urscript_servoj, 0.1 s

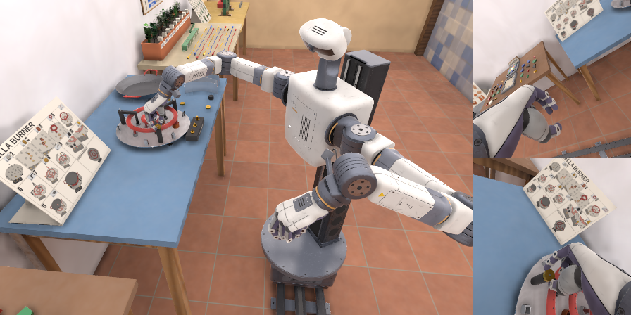R joints 92 68 -85 99 73 -65 32, 602 -371 113, 0 0 -100, 100 2 0, 3, tips 3 33 124, 27 58 125, 7 45 70, -10 42 62, -21 41 56. L joints 84 95 -55 116 102 -78 5, 420 410 223, 0 -1 -100, -94 34 0, 25, tips 15 -27 124, 24 -67 126, 7 -67 126, -10 -40 66, -21 -40 60. Torso joints 564. Base. Camera 709 778 819, -30 -72 -63, -92 39 -1
servoj([1.6061, 1.1924, -1.4850, 1.7214, 1.2762, -1.1261, 0.5660]) # right
rq_move(247) # right
set_thumb([0.003, 0.033, 0.124]) # right
set_index([0.027, 0.058, 0.125]) # right
set_middle([0.007, 0.045, 0.070]) # right
set_ring([-0.010, 0.042, 0.062]) # right
set_little([-0.021, 0.041, 0.056]) # right
servoj([1.4695, 1.6552, -0.9680, 2.0328, 1.7728, -1.3668, 0.0864]) # left
rq_move(189) # left
set_thumb([0.015, -0.027, 0.124]) # left
set_index([0.024, -0.067, 0.126]) # left
set_middle([0.007, -0.067, 0.126]) # left
set_ring([-0.010, -0.040, 0.066]) # left
set_little([-0.021, -0.040, 0.060]) # left
set_torso([0.564])
set_base([0.000, 0.000, 0.0000])

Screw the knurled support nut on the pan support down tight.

rq_move(255) # right
set_thumb([0.013, 0.040, 0.122]) # right
set_index([0.022, 0.052, 0.122]) # right
set_middle([0.007, 0.045, 0.069]) # right
set_thumb([0.015, -0.026, 0.125]) # left
set_little([-0.022, -0.040, 0.059]) # left
